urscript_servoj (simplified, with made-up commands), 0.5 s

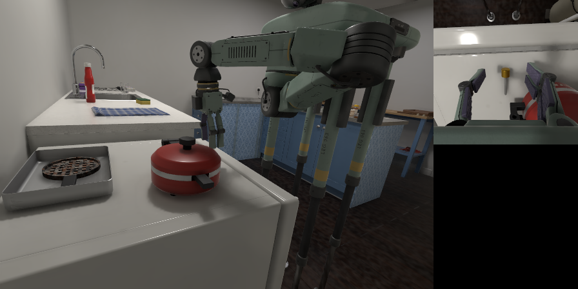R joints -74 108 73 137 -120 -91 -62, 505 5 917, -12 1 -99, 5 100 0, 79. Torso joints 619. Base. Camera 805 571 1094, -48 -83 -29, -88 48 8
servoj([-1.2894, 1.8862, 1.2740, 2.3858, -2.1004, -1.5933, -1.0906])
rq_move(88)
set_torso([0.619])
set_base([0.000, 0.000, 0.0000])

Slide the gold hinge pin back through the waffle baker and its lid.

servoj([-1.2865, 1.8756, 1.3044, 2.4000, -2.0712, -1.5735, -1.1089])
